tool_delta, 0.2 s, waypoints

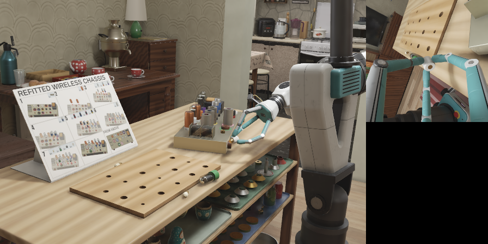R 197 458 1415, -71 45 -55, 35 89 28, 19, tips 0 -13 198, 16 8 199, -16 8 199. Base. Camera 548, 1 28 96, 100 -3 0

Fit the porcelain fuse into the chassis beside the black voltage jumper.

R514460465490501498485t500506498i486494496m515495495 B500500500
